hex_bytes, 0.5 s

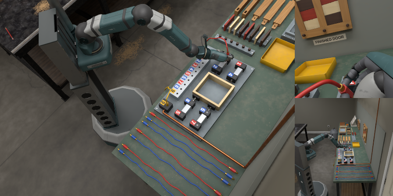R 284 1188 897, 68 55 48, 62 -9 -78, 0, tips 11 35 105, 19 55 108, 6 45 63. Base. Camera 2100, -14 87 48, 99 16 0

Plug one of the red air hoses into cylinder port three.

800800800800800800FFF8137FE801800800800800800800800800800
